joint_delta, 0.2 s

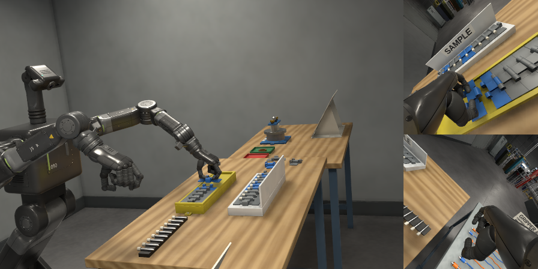R joints 93 55 -65 70 79 -78 4, 601 -401 231, 0 0 -100, 99 17 0, 21, tips 17 22 106, 17 73 107, 6 44 74, -10 40 66, -22 39 60. L joints 104 51 -115 92 67 -48 53, 586 289 51, 0 0 -100, -100 0 0, 8, tips 18 -30 107, 19 -62 108, 6 -45 63, -10 -43 56, -22 -42 51. Torso joints 292. Base. Camera 1253 -1412 580, -37 91 -18, 93 35 -11

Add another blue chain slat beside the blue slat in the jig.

R500500500500500500500501t500500500i500500500m500501500r500500501l500500500 L499497501498500499502492t500494497i501509496m500500500r500500500l500500500 B500500500
